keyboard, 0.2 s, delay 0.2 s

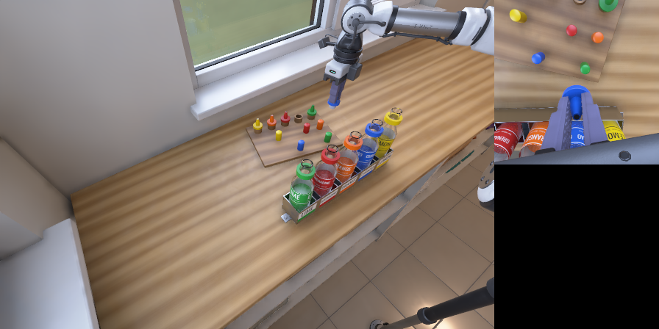R 245 454 647, 0 100 1, 70 0 71, 13. Base. Camera 661, -3 76 65, 100 4 0

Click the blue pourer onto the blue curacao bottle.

> d20 r20 s35 x13
